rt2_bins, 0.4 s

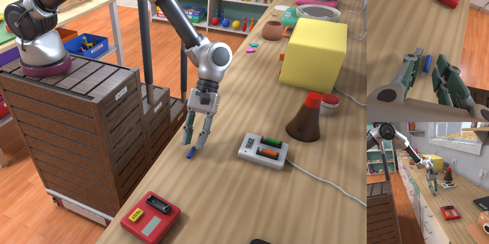R 381 593 828, 58 1 -81, 2 -100 -1, 30. Camera 960 822 1398, -71 -32 -63, -42 91 0

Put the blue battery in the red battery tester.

0 128 127 127 128 127 127 187
